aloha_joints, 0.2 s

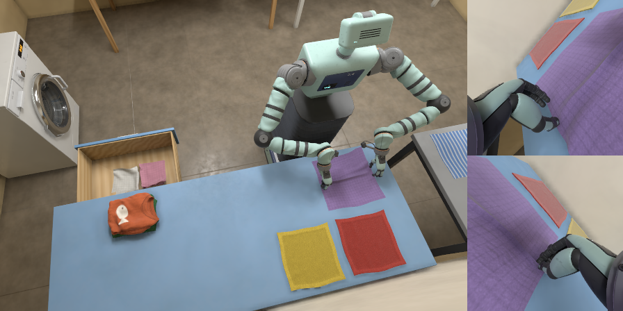R joints 49 45 -59 112 49 -93 101, 490 -128 811, 2 0 -100, 100 1 2, 0, tips 11 39 102, 19 42 104, 3 46 104. L joints 68 53 -81 117 55 -87 117, 479 133 833, 1 0 -100, -100 -1 -1, 32, tips 12 -17 104, 18 -61 105, 3 -61 105. Torso joints 238. Base. Camera 857 -675 2147, -42 9 -90, 21 98 0
[1.192, 0.931, -1.408, 2.042, 0.959, -1.523, 2.037, 0.39, 0.012, -0.017, 0.104, 0.018, -0.061, 0.105, 0.003, -0.061, 0.105, 0.853, 0.779, -1.031, 1.950, 0.859, -1.628, 1.760, 0.00, 0.011, 0.039, 0.102, 0.019, 0.042, 0.104, 0.003, 0.046, 0.104, 0.238, 0.000, 0.000, 0.000]

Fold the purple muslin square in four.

[1.180, 0.917, -1.413, 2.044, 0.945, -1.537, 2.055, 0.42, 0.013, -0.016, 0.104, 0.018, -0.062, 0.105, 0.003, -0.062, 0.105, 0.850, 0.777, -1.034, 1.943, 0.854, -1.619, 1.757, 0.00, 0.017, 0.062, 0.088, 0.016, 0.027, 0.095, 0.004, 0.036, 0.099, 0.237, 0.000, 0.000, 0.000]
